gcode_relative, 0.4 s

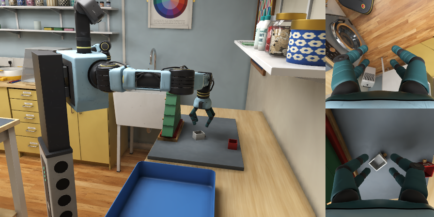R 536 -257 977, 10 8 -99, 57 -82 -1, 46, tips 18 -31 131, 19 31 131, -19 31 131, -19 -31 131. L 303 399 1081, -1 0 -100, -30 95 0, 50, tips 19 33 131, 19 -33 131, -19 -33 131, -19 33 131. Base. Camera -294 -1159 1417, 53 80 -30, 84 -54 2

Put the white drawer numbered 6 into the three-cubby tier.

T1 G91 G1 X10.9 Y-7.5 Z-3.5 A-5.4 B11.4 C-31.6 S47.6
T2 G91 G1 X0.2 Y0.3 Z-0.2 A0.0 B0.0 C0.0 S48.7
